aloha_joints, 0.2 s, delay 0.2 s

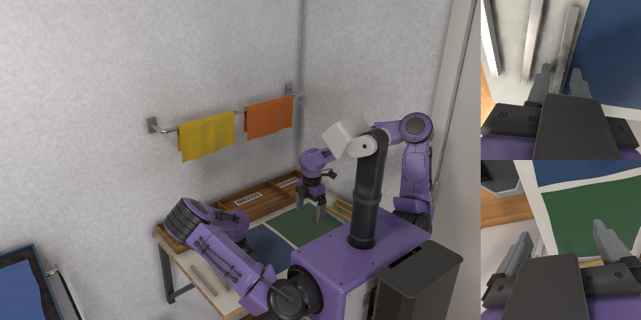R joints 160 31 28 120 -21 -73 -27, 420 -190 162, 0 0 -100, 100 0 0, 94. L joints 129 24 41 112 -46 -61 80, 444 117 25, 0 0 -100, 0 -100 0, 32. Torso joints 679. Base. Camera -457 699 1001, 74 -50 -45, -57 -82 -3
[2.244, 0.427, 0.709, 1.963, -0.809, -1.072, 1.389, 0.34, 2.799, 0.535, 0.480, 2.088, -0.362, -1.280, -0.470, 1.00, 0.679, 0.000, 0.000, 0.000]

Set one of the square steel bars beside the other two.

[2.228, 0.418, 0.699, 1.959, -0.831, -1.047, 1.389, 0.34, 2.799, 0.535, 0.480, 2.088, -0.362, -1.280, -0.470, 1.00, 0.679, 0.000, 0.000, 0.000]
